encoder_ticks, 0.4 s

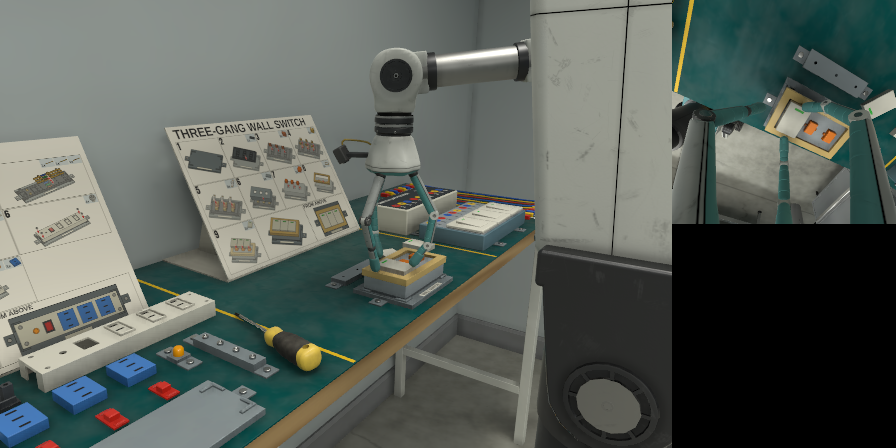R joints 37 77 -48 112 -104 84 -56, 391 -364 69, 0 0 -100, -4 -100 0, 63, tips 0 -38 199, 33 19 199, -33 19 199. Torso joints 397. Base. Camera -28 354 359, 57 -77 -27, -80 -59 1
2470,2925,1499,3319,862,2999,1406,63,0,-38,199,33,19,199,-33,19,199,397,0,0,2048

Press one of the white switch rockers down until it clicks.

2466,2933,1500,3316,867,2991,1397,29,0,-19,199,17,10,199,-17,10,199,397,0,0,2048
